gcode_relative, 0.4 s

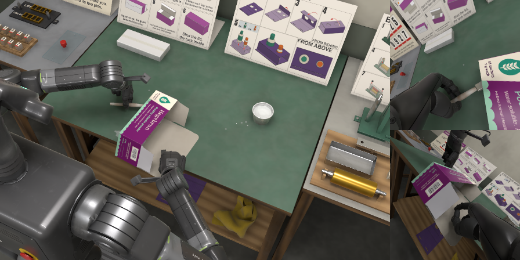R 369 -132 794, 17 15 -98, 89 41 21, 0, tips 32 78 95, 29 110 122, 5 40 64, -10 38 59, -22 37 54. L 532 106 839, -19 -9 -98, -90 -39 21, 8, tips 15 -35 124, 24 -58 125, 6 -58 124, -10 -42 56, -22 -42 51. Base. Camera -232 -493 1976, 54 24 -81, 42 -91 1

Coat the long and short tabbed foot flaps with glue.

T1 M100 (index) 0.0 -1.0 -0.2
T2 G91 G1 X0.9 Y6.8 Z-0.5 A0.0 B0.0 C0.0 S0.0
